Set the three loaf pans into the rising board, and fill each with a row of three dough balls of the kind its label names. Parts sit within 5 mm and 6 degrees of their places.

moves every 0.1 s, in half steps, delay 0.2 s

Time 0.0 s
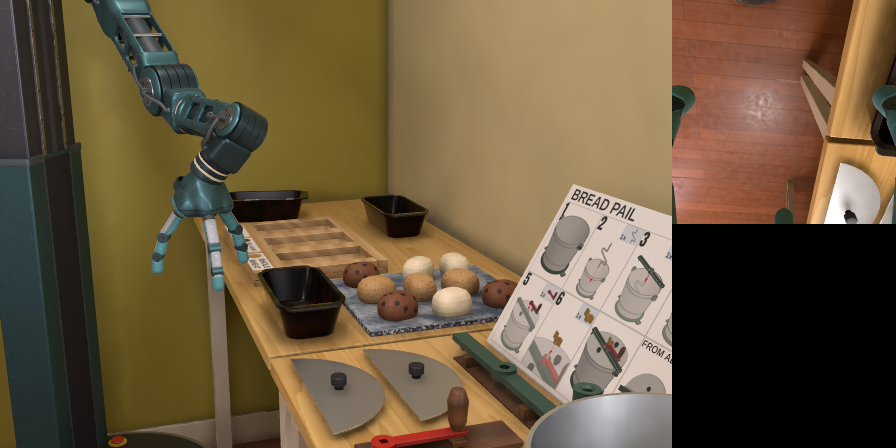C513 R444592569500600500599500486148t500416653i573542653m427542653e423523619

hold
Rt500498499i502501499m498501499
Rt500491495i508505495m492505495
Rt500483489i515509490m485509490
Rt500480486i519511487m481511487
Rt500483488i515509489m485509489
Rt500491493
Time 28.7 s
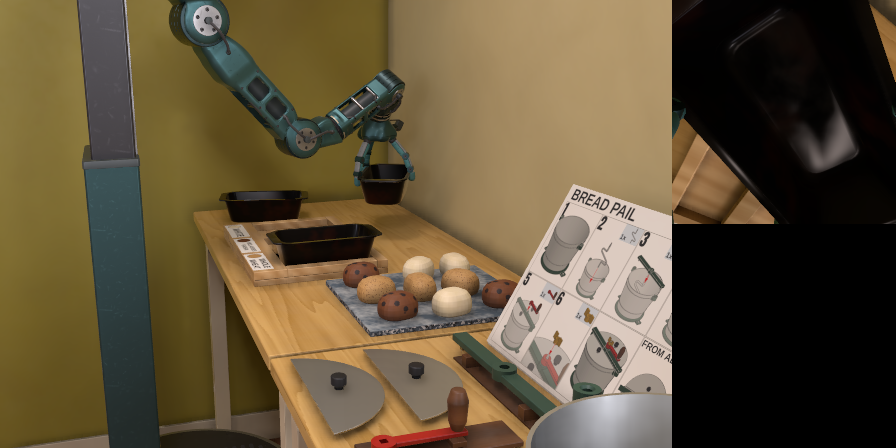C513 R522589756500600500526500404147t500418652i576544650m435538653e474559710

R480496482500534500500
R481496484500536500500
R478496481500536500500
R465496470499534498500
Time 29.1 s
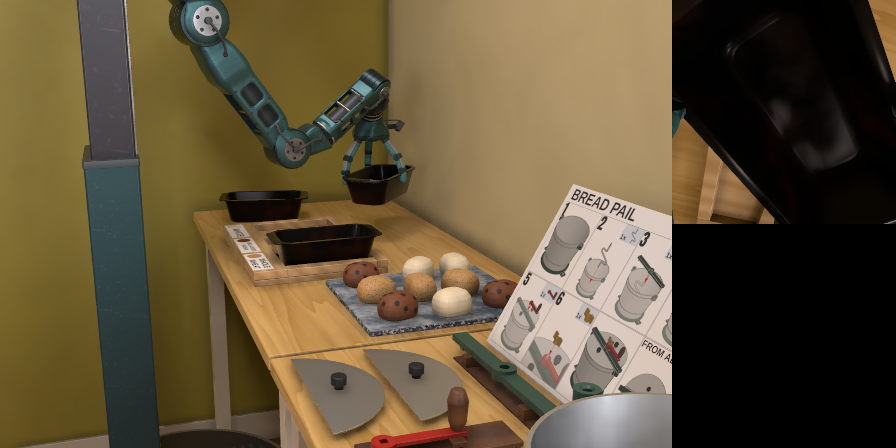C513 R518589752500600500500500400147t500418652i576544650m435538653e467564707

R451498454499534498500
R439498444500536500500
R432498438498536501500
R432498438498534501500
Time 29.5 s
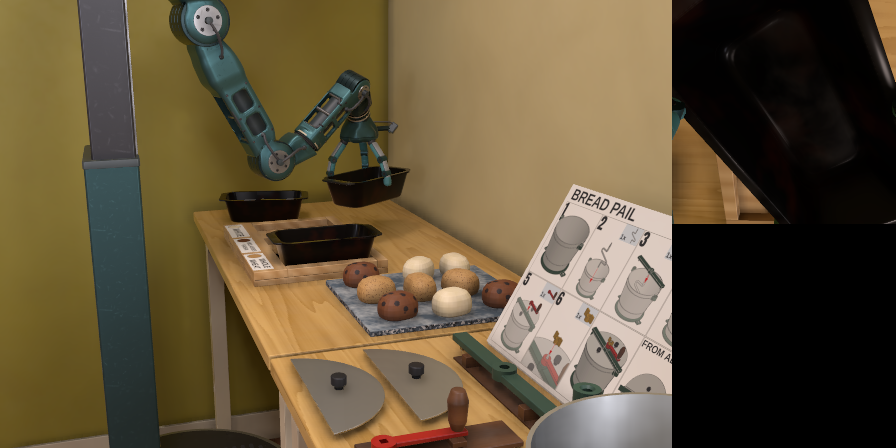C513 R506589742500600501469501405147t500419652i576544650m435538653e456571701

R432498438498534501500
R435498439498536501500
R435498441497534503500
R441502445493532509500
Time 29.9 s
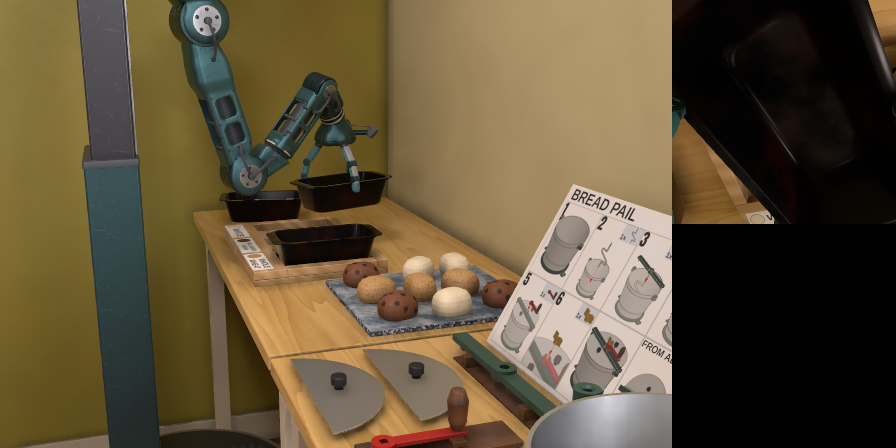C513 R493589730500600500448500415147t500419652i576544650m435538653e441576693

R445512450488528513500
R454536457491518510500
R464560466498510501500
R478564481504504492500
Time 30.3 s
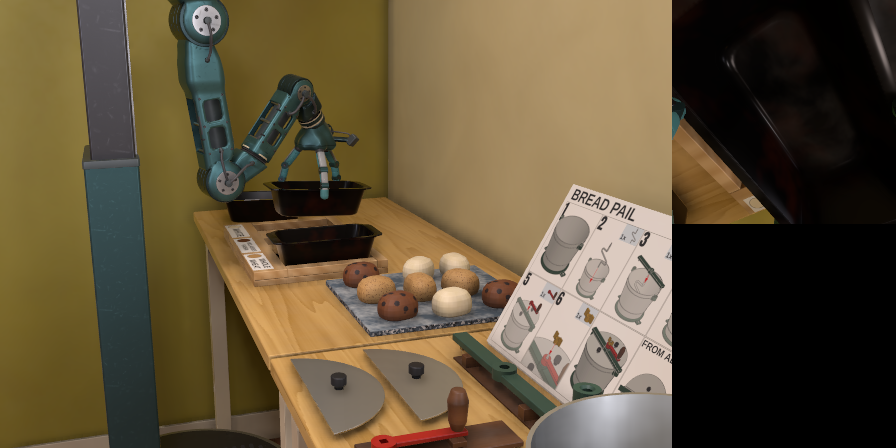C513 R481592719493600496432492427147t500419652i576544650m435538653e430578687

R491556493505500490500
R497542499503500490500
R500532500502500493500
R500526500
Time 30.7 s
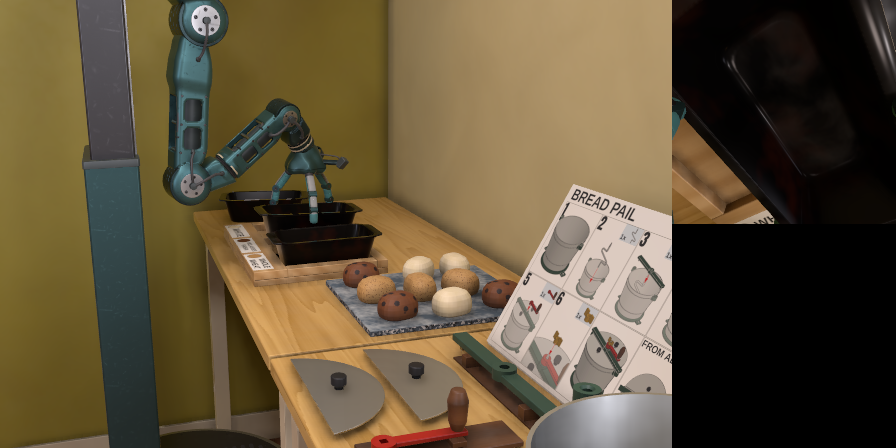C513 R478606717499600499430499428147t500419652i576544650m435538653e414577679

R500522500502500499500
R500512500502500499500t500499500i492496504m504498502
Rt500493498i499499501m493504498
Rt500490496i503502499m486508495
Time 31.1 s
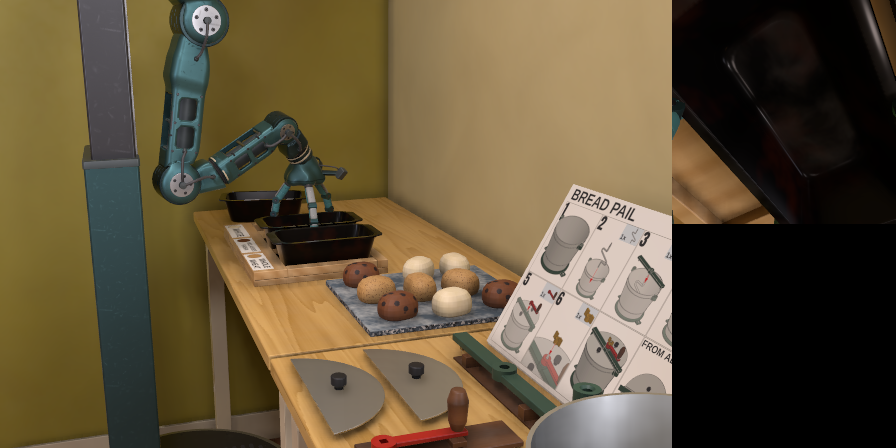C513 R478609717500600500430500428147t500418652i576544650m434538653e411576677

Rt500491496i503502498m486508494
Rt500494497i503502498m489506495
Rt500498499m496502498
hold
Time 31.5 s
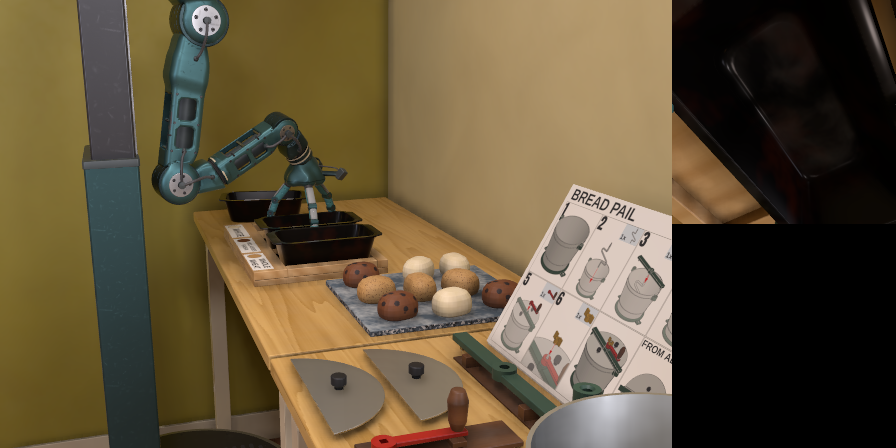C513 R478610717500600500430500428148t500408648i580546648m420546648e410576677

Ri499500500m501499500
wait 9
R499480498
R501458502500498500500t500497498i503502498m497502498
R498450524500490500500t500496497i504502497m496502497
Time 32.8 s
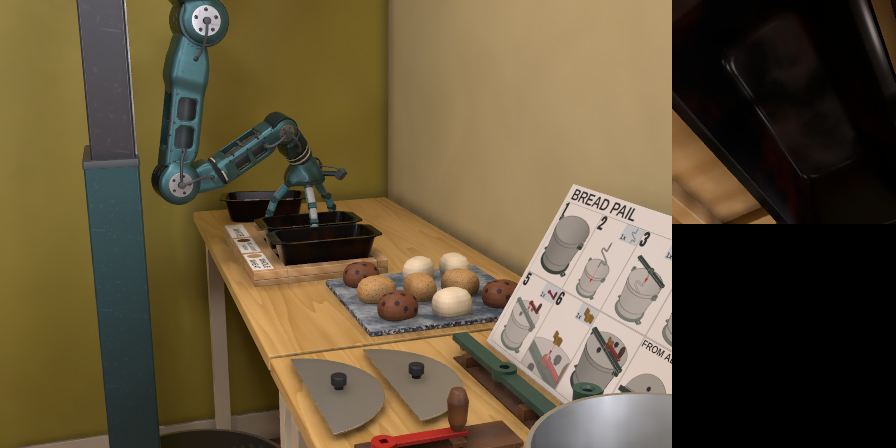C513 R478609717500600500430500428148t500407648i579546648m420546648e411576677

R496454553500480500500t500497498
R491468578500470500500
R484486595500466500500
R477496605501464502500
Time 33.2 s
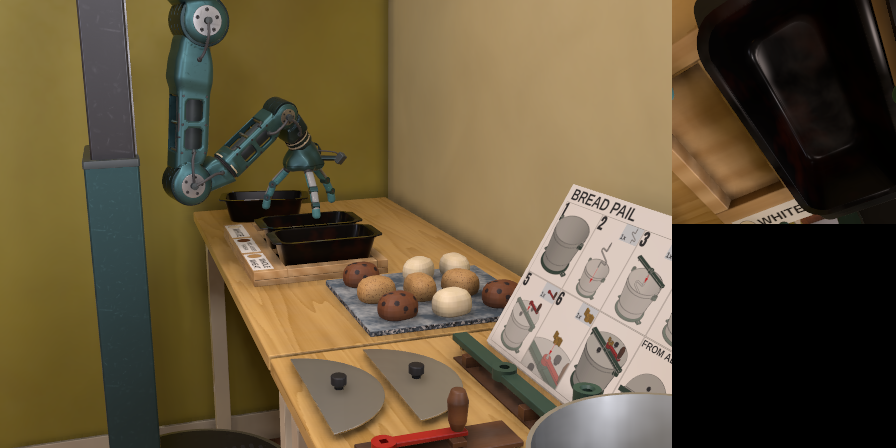C513 R477599727501600500441501419148t500404645i583548645m417548645e421578681

R471498607501464502500
R464500605501466502500
R460502605501468502500
R457500602503470501500
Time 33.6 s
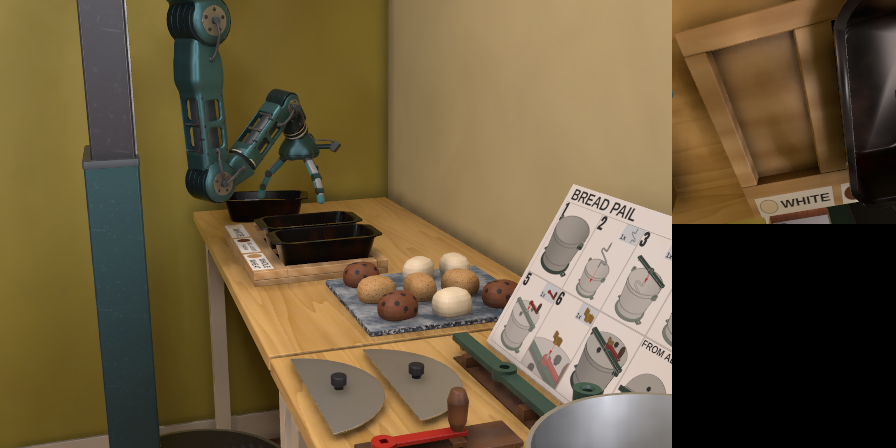C513 R471598749501600499464499407148t500404645i583548645m417548645e431578691

R452500599502472499500
R448500596502474499500
R443500594503474501500
R440502591501476502500
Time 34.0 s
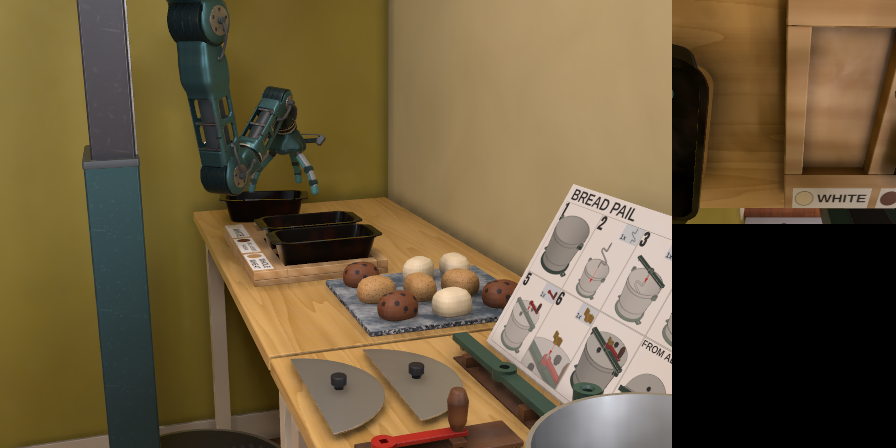C513 R462598769501600499483499401148t500404645i583548645m417548645e435576703

R440504584501478502500t500504503i499499502m502499502
R450510566503482501500t500504502i499499501m501499501
R463516544503488501500t500507503i494497503m506496503
R481512522502494499500t500500499i499499501m501500501
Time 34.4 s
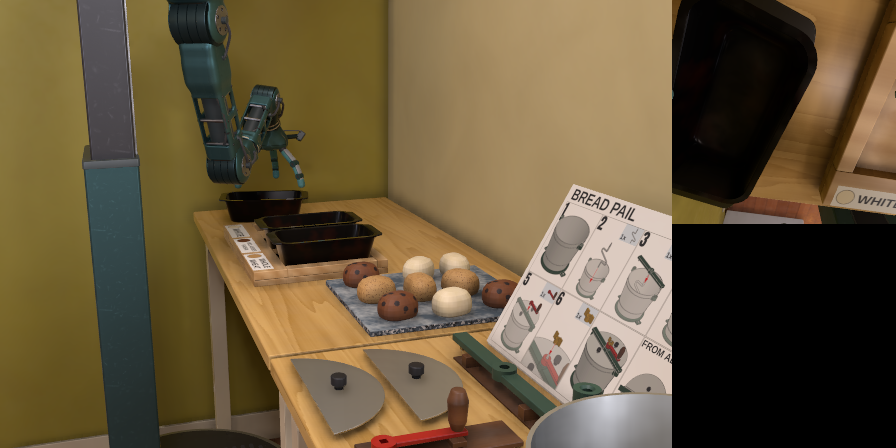C513 R449599789500600499502499400148t500407647i583548646m417548646e434572715

Rt500502501i496498502m504498502
Rt500504502i492496504m507496504
R501500497501500502500t500508504i489494505m511494505
Rt500498499i502501499m499501499
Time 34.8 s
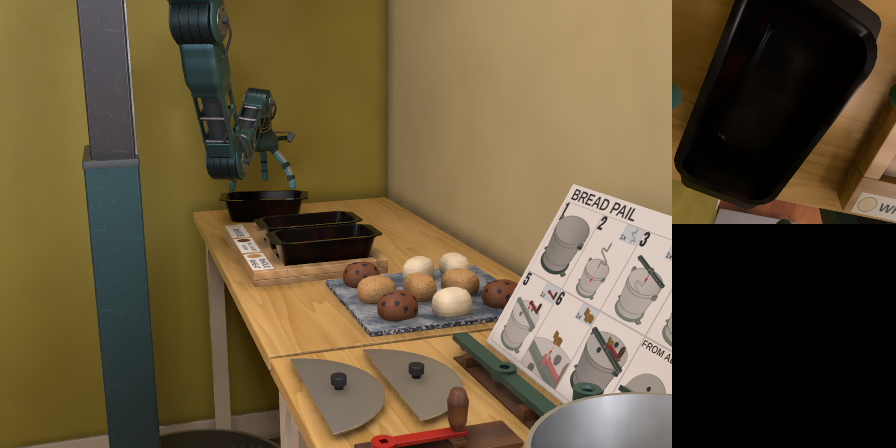C513 R446601792501600500505500400148t500409648i579546648m421546648e433572716

R500500500t500498500i503502500m497501500
Rt500494498i507504497m493504497
Rt500496498i504502498m496503498
Rt500495497i504502497m496502497
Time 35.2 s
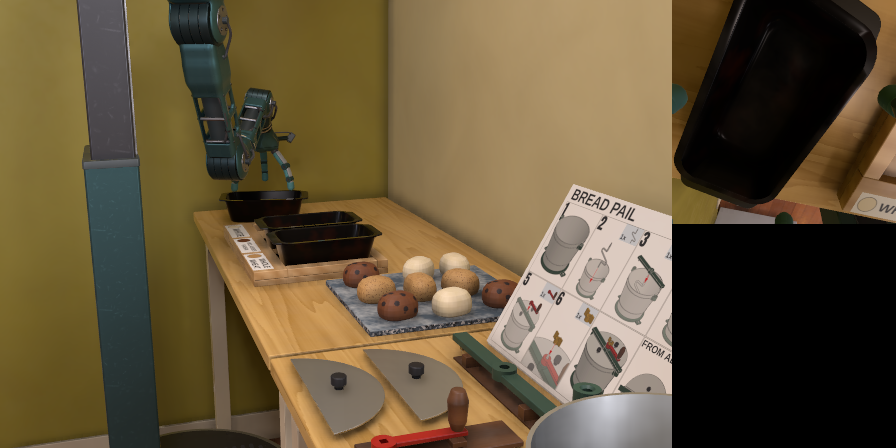C513 R446601792500600500505500400148t500410649i577545649m423545649e434572716

Rt500497498
hold
hold
hold
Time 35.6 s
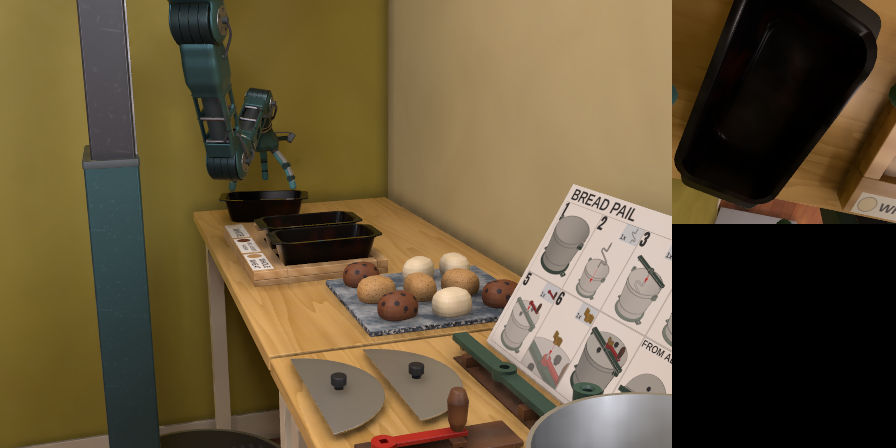C513 R446601792500600500505500400148t500405646i581547647m419547646e434572716

Ri501501499m499501499
R500516500t500499499i502501499m498501499
R500536500
R499546498t500499499
R500544500t500501501i499499501m501499501
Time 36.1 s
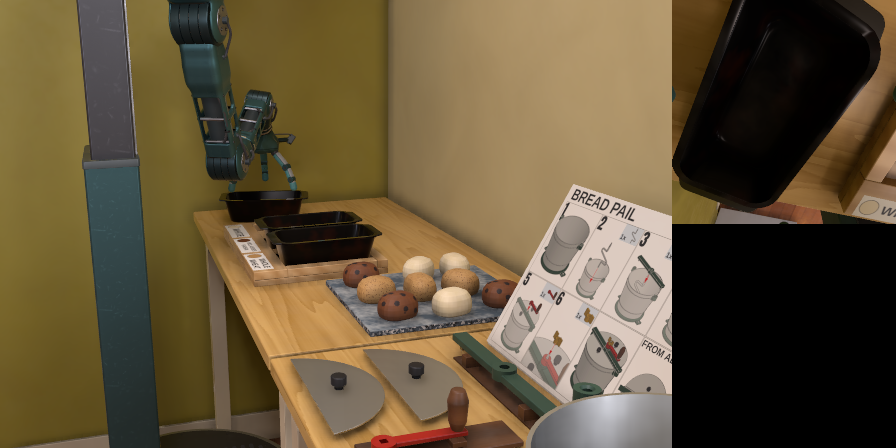C513 R446604792500600500505500400148t500405646i583548646m417548646e433572715

R500536500
R499528498
R499516498
hold
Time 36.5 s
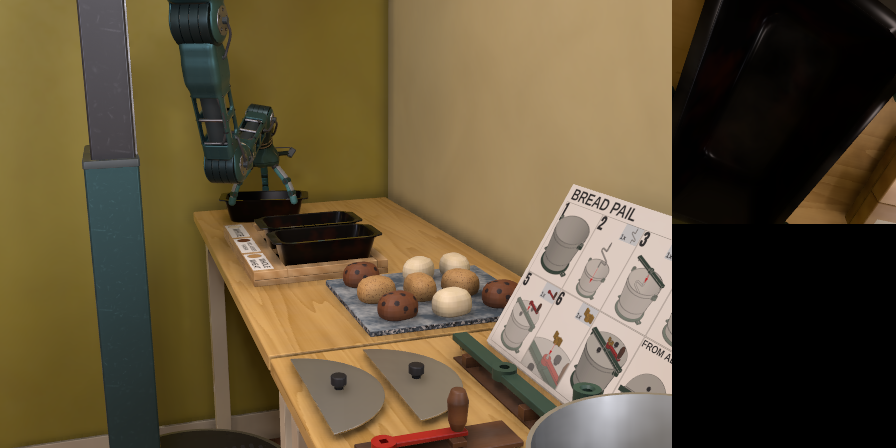C513 R446613792500600500505500400148t500405647i582547646m418547646e433573712

hold
Rt500502501i498499502m502499502
Rt500507504i493496505m507496505
Rt500512506i488493506m511493506
Ri488493504m512493504
R500500500t500498499i498499501m502499501
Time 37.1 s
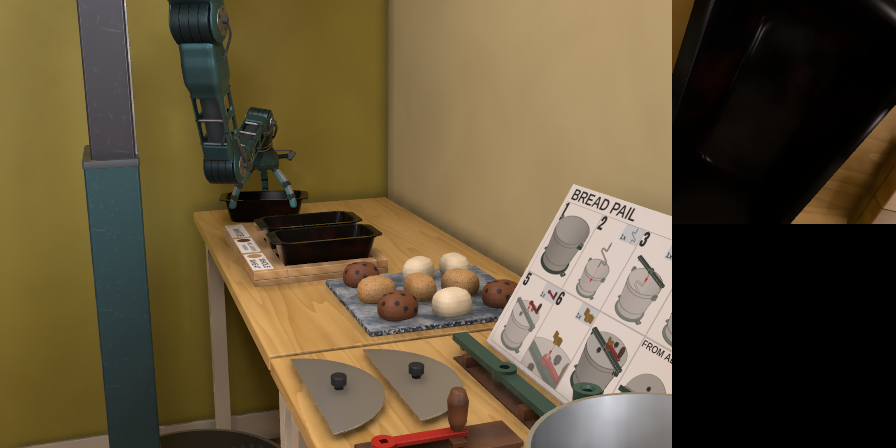C513 R446613792500600500505500400148t500410649i578545649m422545649e433573712

Rt500500499i497499501m503498501
Rt500505501i493496503m507496503
Ri490494504m510494504
Rt500511504i485491503m516491504
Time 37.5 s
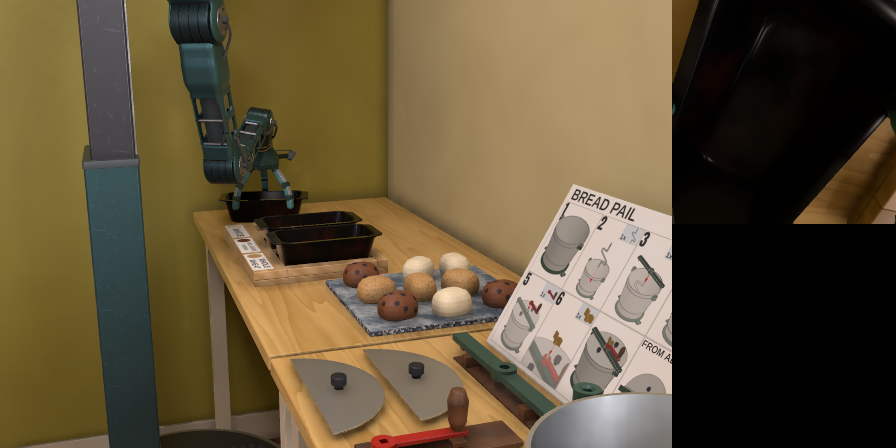C513 R446613792500600500505500400148t500411650i572542652m428542652e433573712

R500490500t500515506m514492503
R500476500i490494502m510494502
R501452502i494496502m506495502
R501428502i495495502m506495502
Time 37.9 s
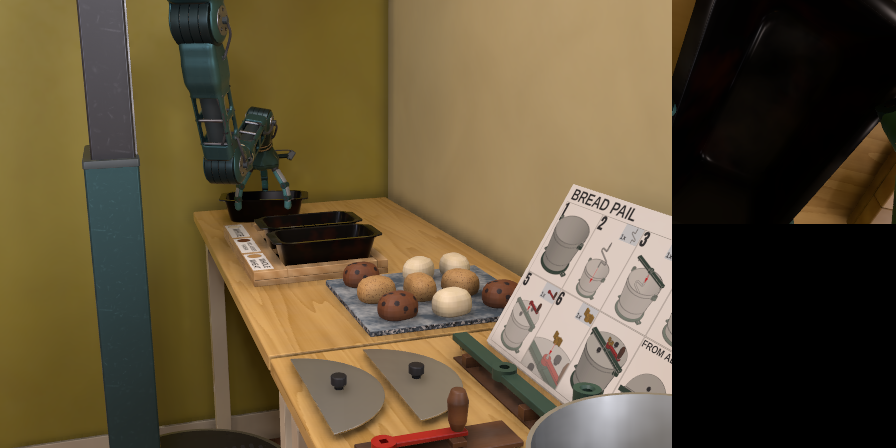C513 R446612791500600499505499400142t500411650i564537654m435538654e433573713

R500422500i495495502m505494502
R500432500i495494502m505494502
R500458500i495493502m505493502
R500482500i495493502m505493502
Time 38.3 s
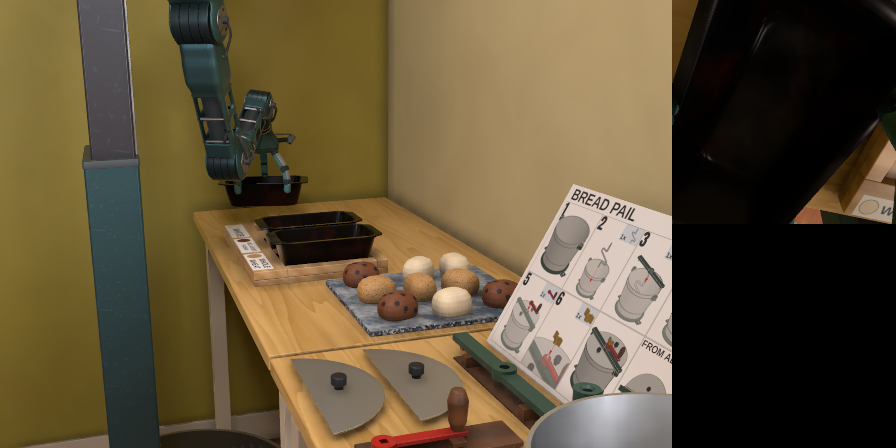C513 R446597792500600500505500400144t500411650i565538654m434538653e434571718

Ri495492502m505492502
Ri496492502m504492502
R501496497t500517506i496492502m504491502
R508484486500498500500i497492502m504491502
R519466471500496500500i497491501m503491501
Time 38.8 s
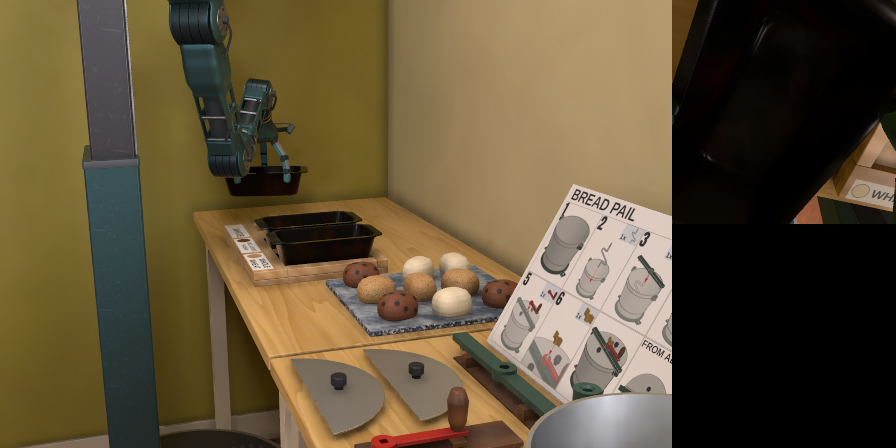C513 R446595792500600500505500400144t500411650i565538654m434538653e434571719

R535466444502492499500i497491501m503491501
R547478420502490499500i497491501m503491501
R552490406500488500500i498491502m503491502
R554494403500486500500i498491502m503491502
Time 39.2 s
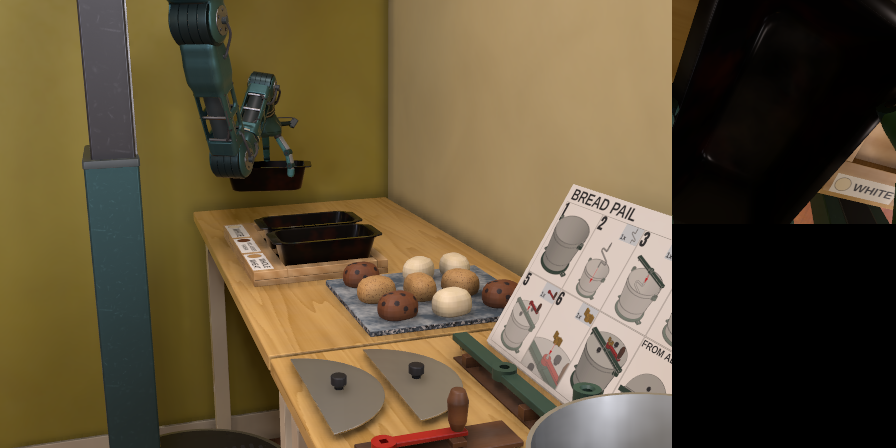C513 R451589783501600500509500400144t500411650i565538653m434538653e437572714

R552498404500486500500i497491502m503491502
R547500403500486500500t500518506i497491502m503491502
R544502400503486497500i497491502m503491502
R541506397507486495500i497491502m503491502
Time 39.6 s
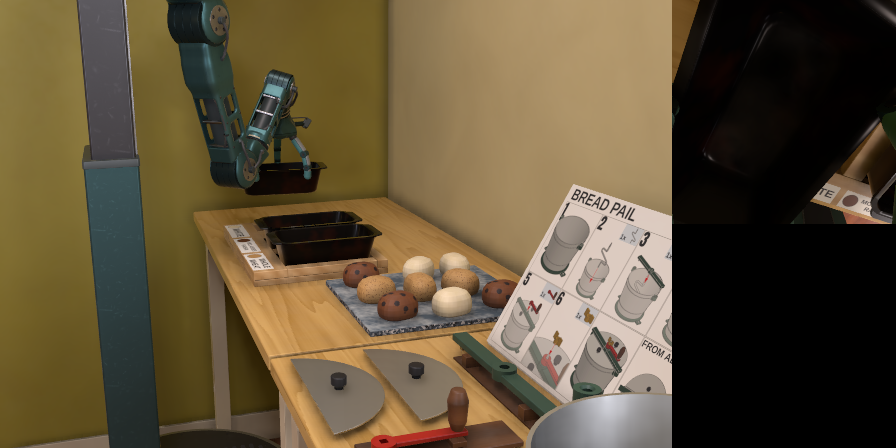C513 R462588762501600501519501402144t500411650i565538654m434538653e439575702

R532526409503490497500i497491501m503491502
R524552427498494501500i497491501m503491502
R514564458494496502500i497491501m503491502
R507564485493500503500i498491502m503491502
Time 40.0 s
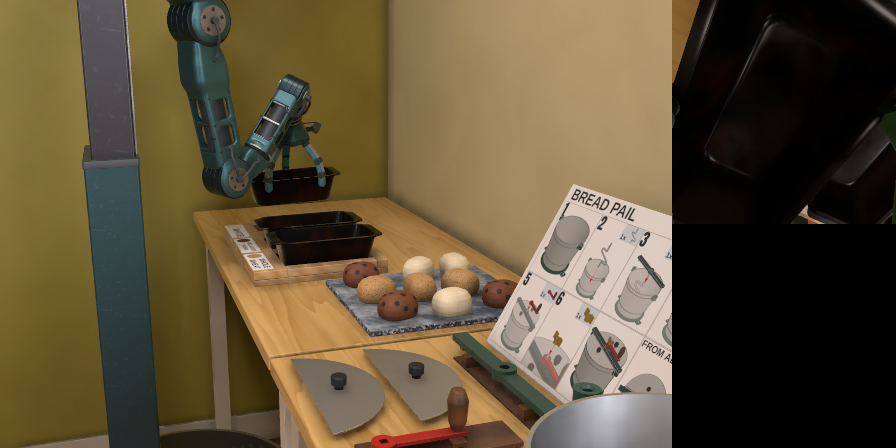C513 R470593742503600505528504404144t500411650i565538653m434538653e433578690

R502552499i498491502m503491502
R500538500i497491502m503491502
R497526499i497491502m503491502
R499522498t500515505i497494501m504494502
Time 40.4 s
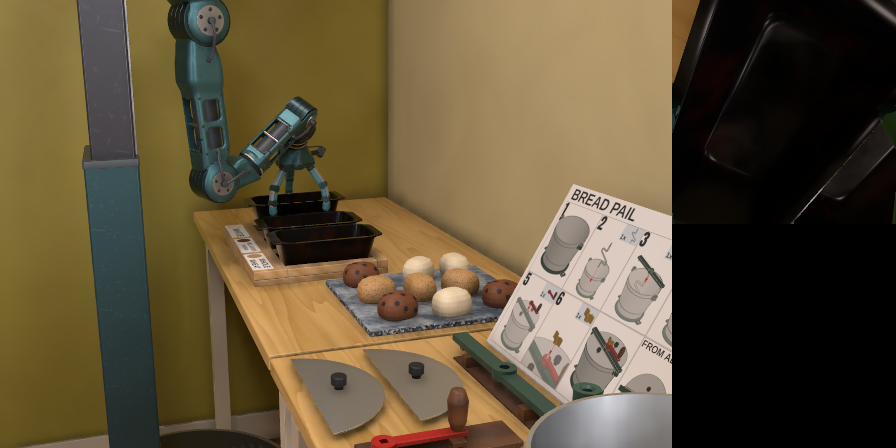C513 R472605739501600501528500404144t500411650i565538653m434538653e428578686

R500514500t500506503i499497501m501497501
Rt500499500i501500500m499500500
R501502502500500500500i501501500
Rt500500499i502501500m499501500
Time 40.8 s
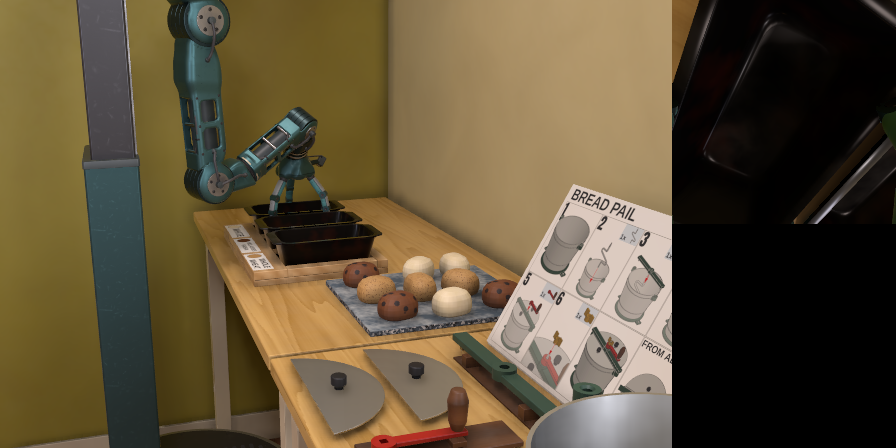C513 R472609738500600501528501404146t500409650i566538654m433539653e427578686

Rt500500499i502501500m498501500
Rt500498499i505503500m495503500
Rt500493496i513507495m488507495
Rt500496496i513507493m487508493
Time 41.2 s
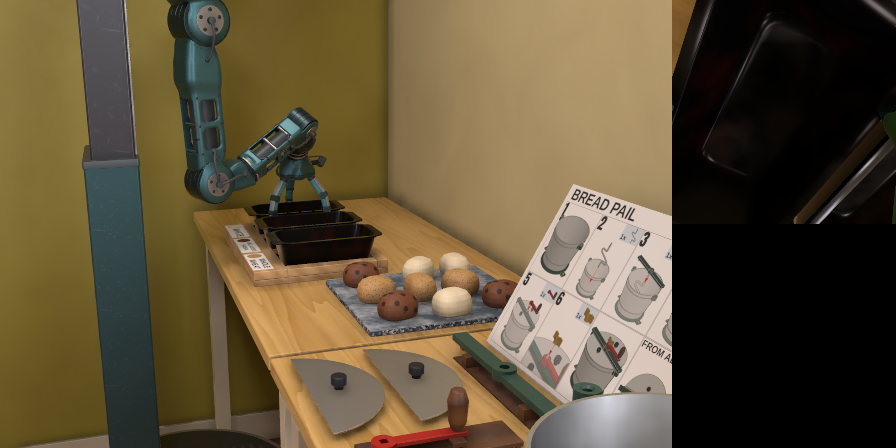C513 R472610739500600501528501404148t500407648i568539653m431540653e427578686

Rt500500499i508504495m493504495
Rt500505502i502501498m498501498
hold
hold
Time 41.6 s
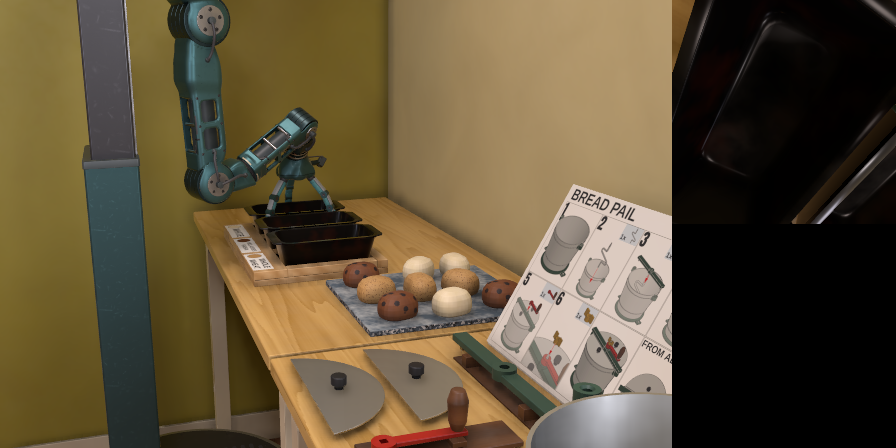C513 R472610739501600501528501404148t500404646i580546648m419547648e427578686

hold
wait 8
R498484501
R500468500
R502456499500504500500
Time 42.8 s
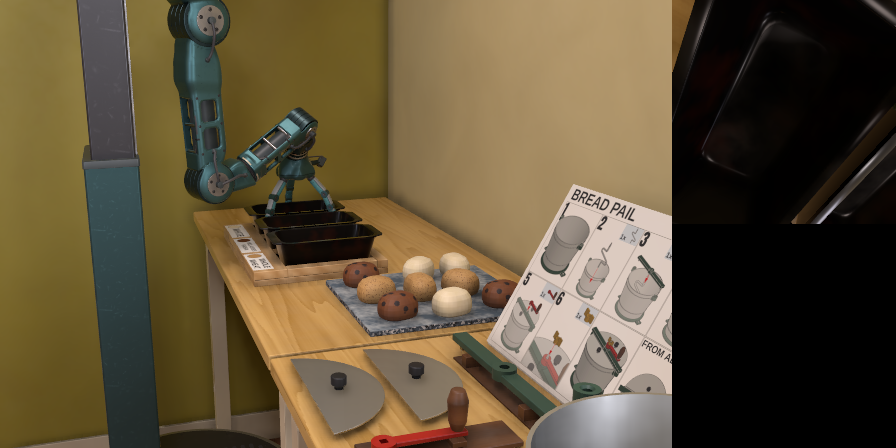C513 R472609739501600501528501404148t500408647i579546648m420546648e428578686

R508454499498508501500t500503502i498499502m502499502
R527464498498516501500t500508505i493496505m507496505
R545478500498524501500t500511504i490494504m510494504
R547494500498524501500t500510503i488493503m512493503
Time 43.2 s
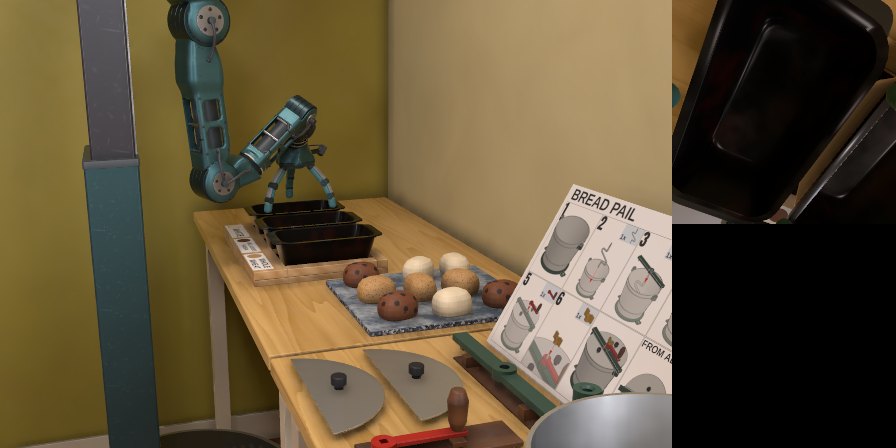C513 R474599738501600500522500402148t500411650i578545650m422545649e432578689

R538504499500516500500t500507501i490495501m509495501
R521504499500508500500i490494500m509495500
R506502500t500503500i490494500m511494500
Rt500506500i491495500m511494500
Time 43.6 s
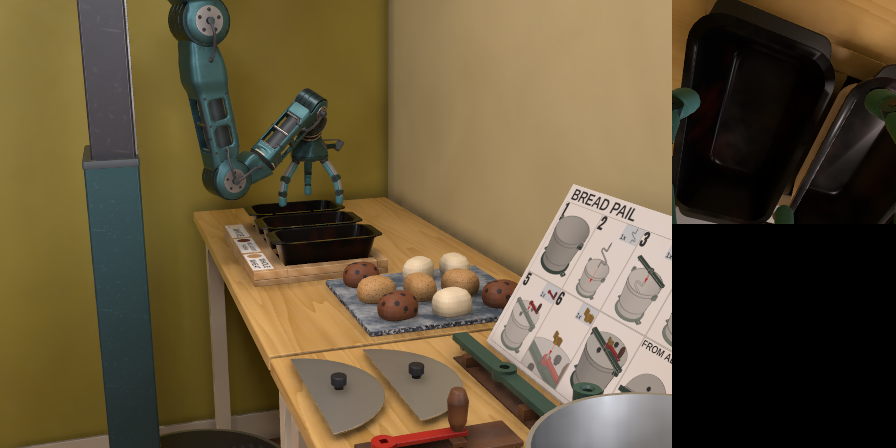C513 R482599738500600500510500400137t500421653i565538653m434538652e437577691

R500500500t500510500i490494500m511494500
Rt500510500i490494500m511494500
R500492500t500509500i490494500m511494500e500492500
R500476500t500508500i490494500m510494500e500478500
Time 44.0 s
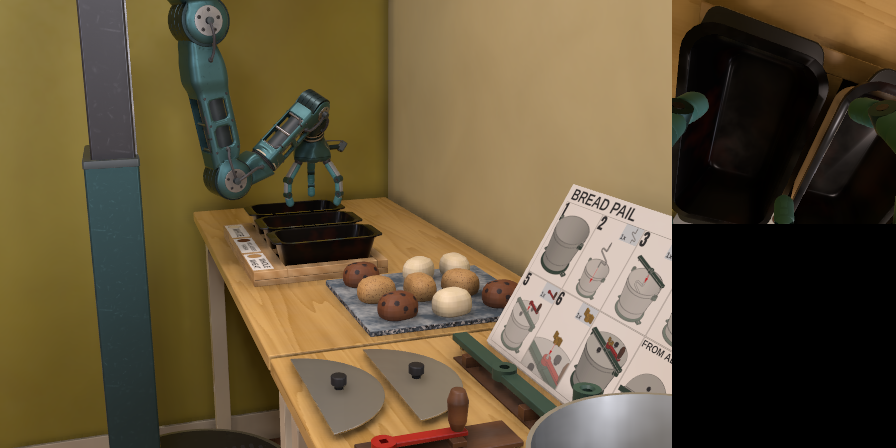C513 R482599738500600500509500400112t500430653i553531653m447531652e437577691

R500460500t500509500i496498500m505497500e500464500
R500452500t500509500i496498500m504498500e503458501
R500450500t500510500i497498500e503458503
R500454500t500510500e503458501
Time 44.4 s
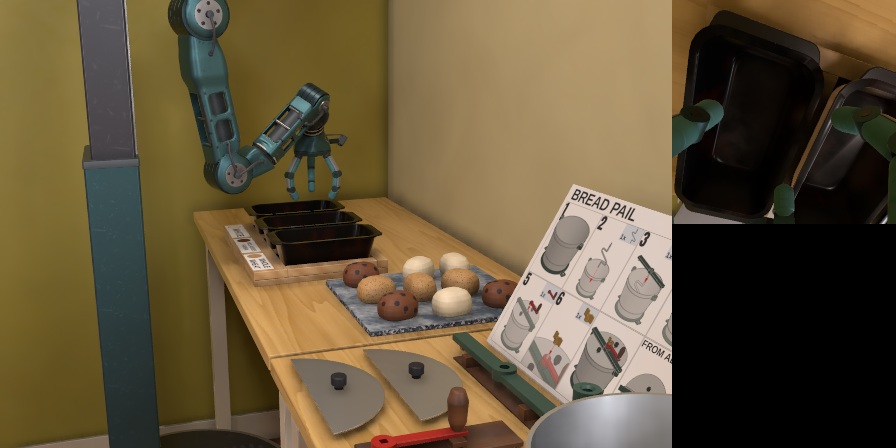C513 R482591738500600500509500400088t500442653i544525653m457525652e437571692

R500466500t500501500i495497500m505497500e495458498
R500484500t500501500i499500500m501500500e492470495
Rt500501500i499500500m501499500
Rt500507499i496497499m504498499
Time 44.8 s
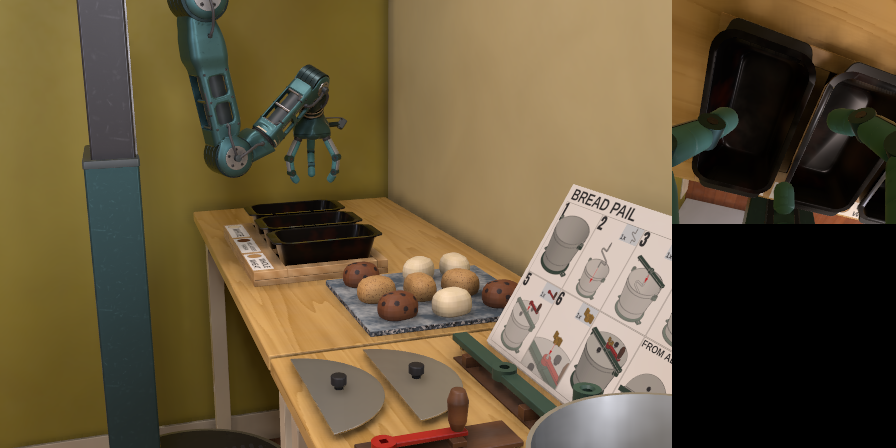C513 R482584738500600500509500400079t500449653i540523653m460523652e437562691

Rt500503500i501501500m499501500
Rt500501500
hold
B499500497
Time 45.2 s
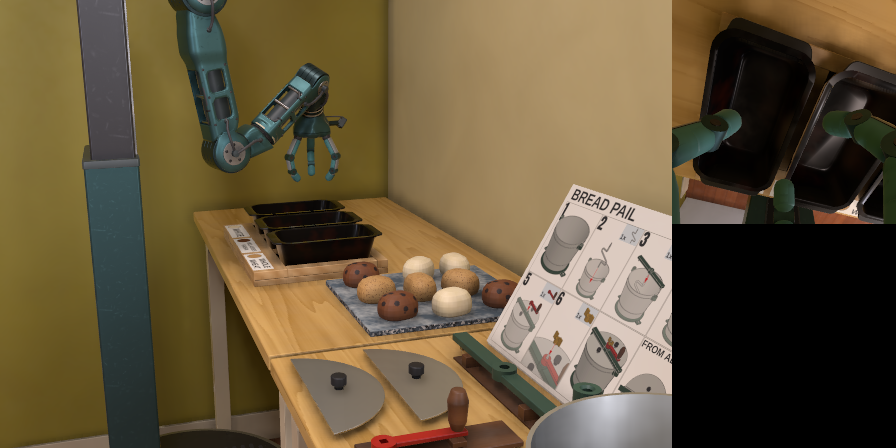C513 R482584738500600500509500400074t500453652i539522652m461522652e437562691

B498500491
B497500483
B495500474
B493500467
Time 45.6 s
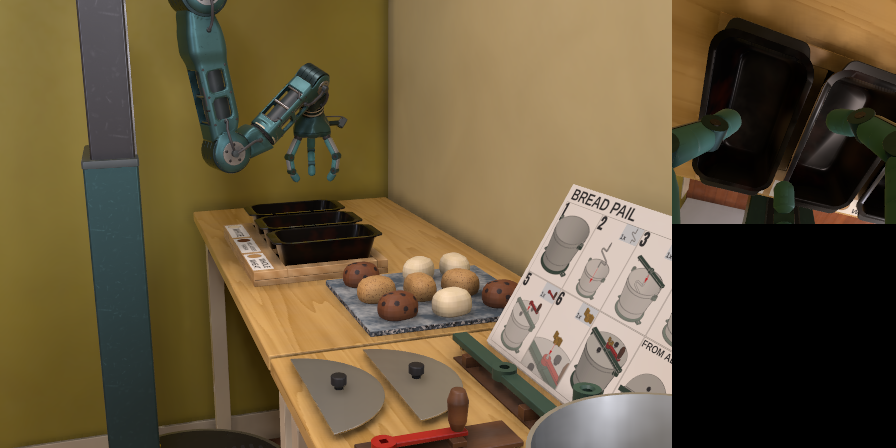C513 R483584736500600500507500400077t500453653i541523653m459523652e436562690

B491500460
R499498498 B490500454
B489501447
B488501441
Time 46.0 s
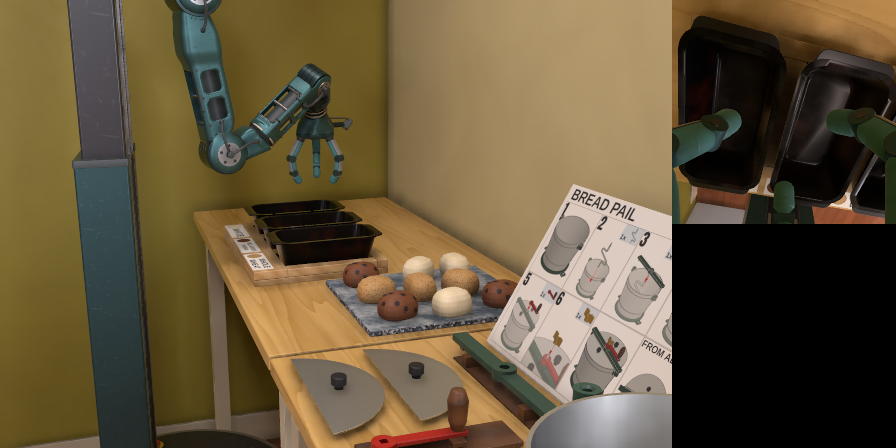C513 R485584728500600500497500400077t500453653i541523653m459523652e434562686

R502500499500502500500 B487501437
B486501432
B485501428
B484501424
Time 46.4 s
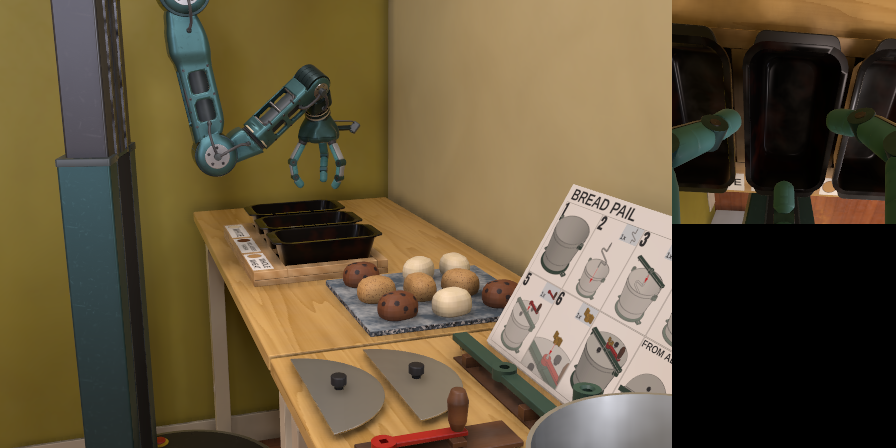C513 R488584709500600500476500403077t500453653i541523653m459523652e429562680

R497500499 B483501421
B483501418
B482501417
B482502416
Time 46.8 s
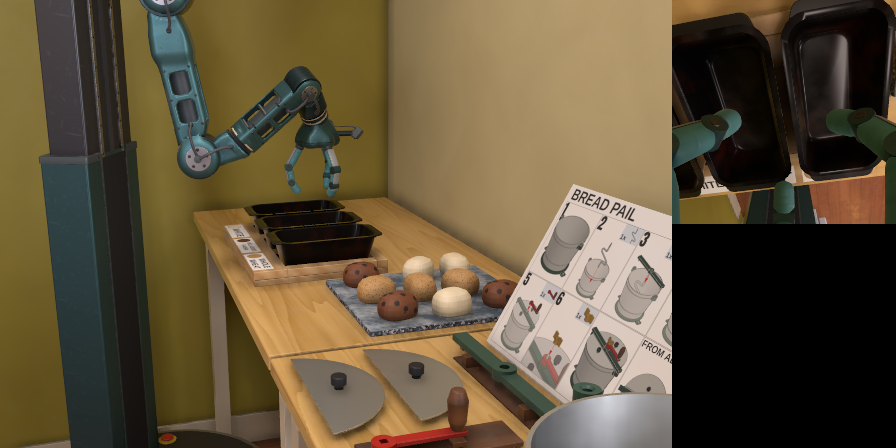C513 R486584691500600500456500410078t500453653i541523653m459523652e421562673

B482502416
B483502418
B483502420
B484502421
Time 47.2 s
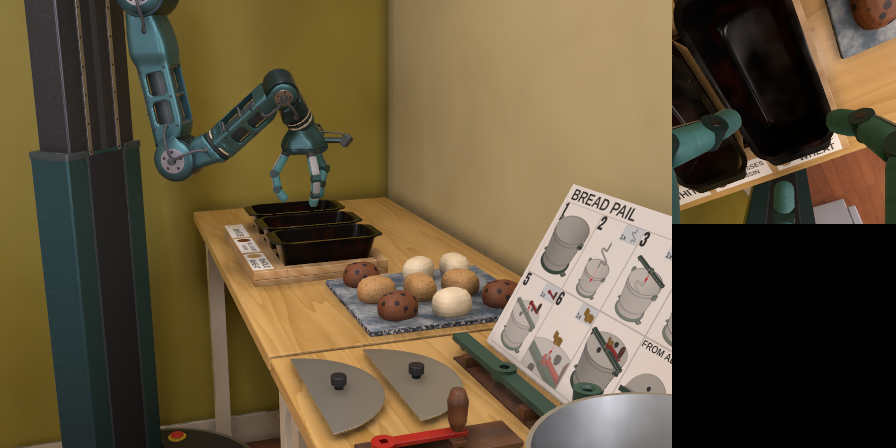C513 R478584669500600500435500424078t500453653i541523653m459523652e412562669

B484502424
B485501428
B485501432
B486501436
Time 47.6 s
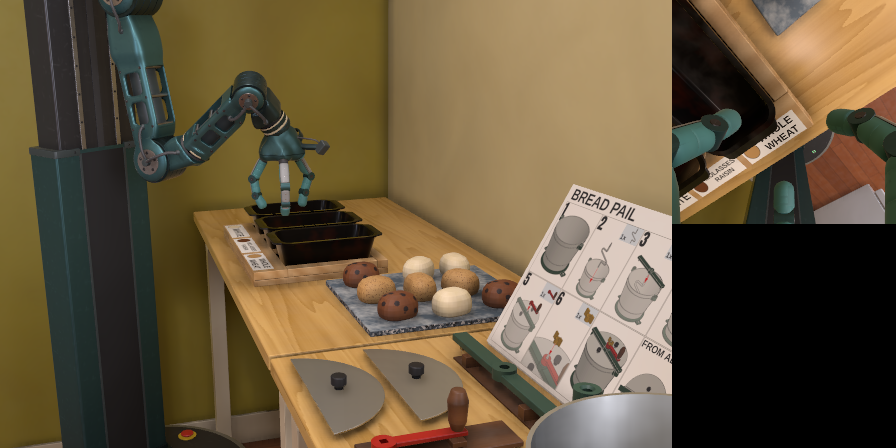C513 R465584650500600500417500444078t500453653i541523653m459523652e402562667

B488501441
B490501447
R502500499 B490501453
B491501460
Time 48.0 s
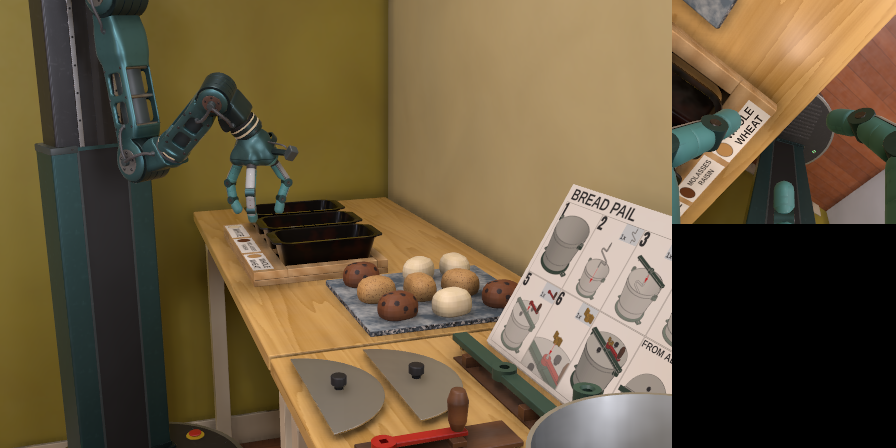C513 R453584639500600500408500460078t500453653i541523653m459523652e395562667

R503500501 B493501467
B495501475
B497501482
R502500499500498500500 B498501490
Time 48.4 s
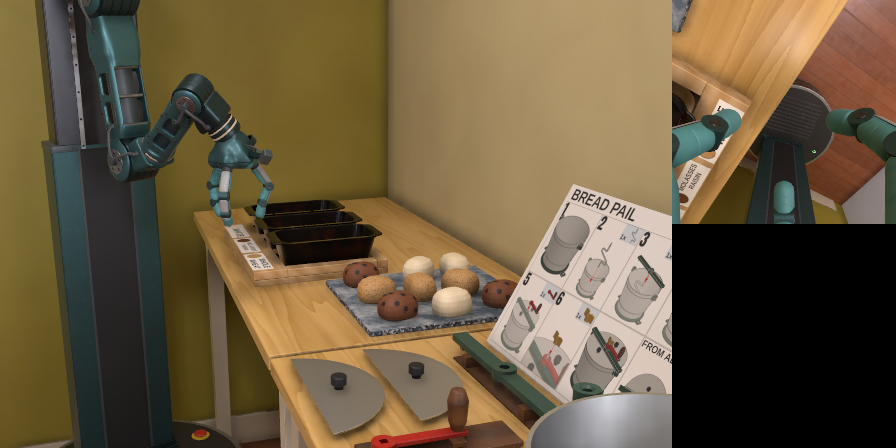C513 R447584634500600500405500469078t500453653i541523653m459523652e390562668

B501501498
B509501509
B521501521
R504502499 B533502531
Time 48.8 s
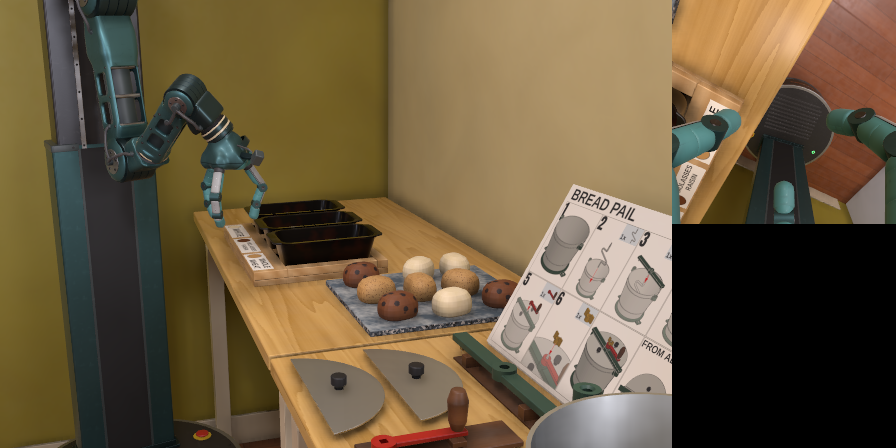C513 R446584633500600500405500470078t500453653i541523653m459523652e391562667

B543502540
B552502548
B559503557
B563504565
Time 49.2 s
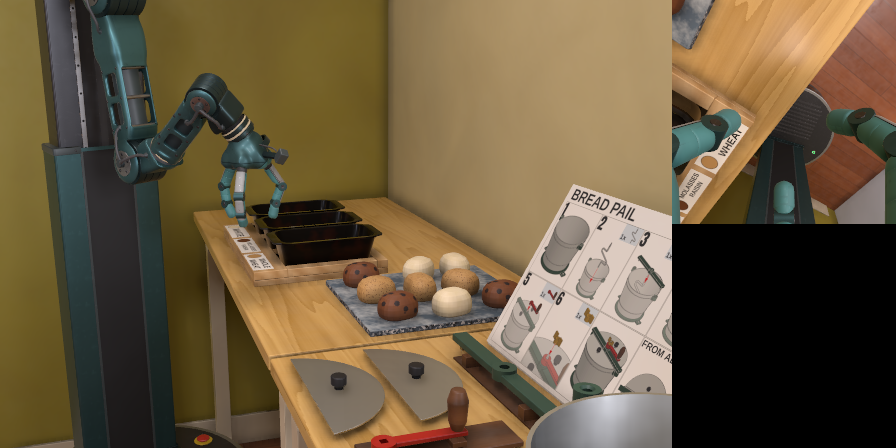C513 R460584629500600500409500459078t500453653i541523653m459523652e404562655

B564504567
B564504566
B561504563
B556503558
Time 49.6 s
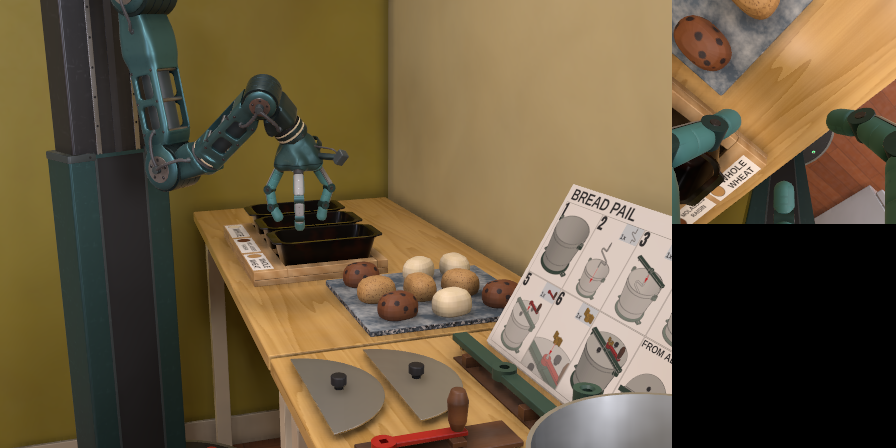C513 R491584625500600500420500439078t500453653i541523653m459523652e427562639

B548502549
B539502540
B529501530
B517501516
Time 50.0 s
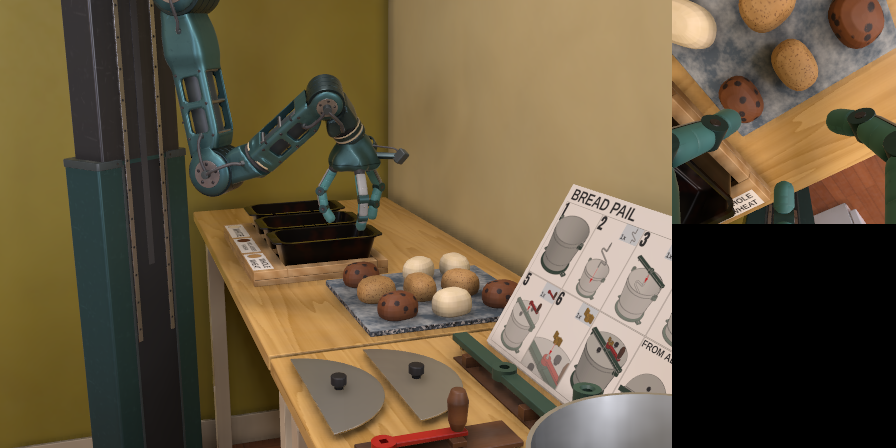C513 R513584626500600500431500427078t500453653i541523653m459523652e447562630

R496498500
hold
hold
hold
